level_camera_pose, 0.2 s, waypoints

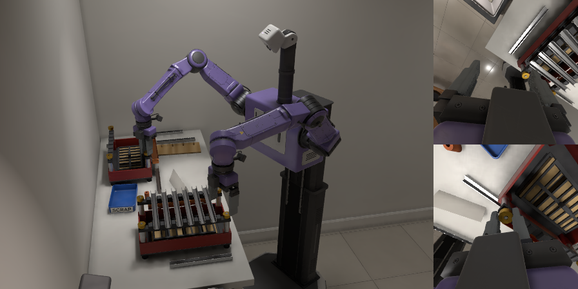R -324 939 1749, 0 100 0, -86 0 52, 26. L 12 813 1160, 0 100 0, -59 0 81, 94. Base. Camera 1975, 0 46 89, 100 1 0
R419735687500600500414500552026 L503703540500600500441500581094 B500500500

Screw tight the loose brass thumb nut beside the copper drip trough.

R419735687500600500460500592000
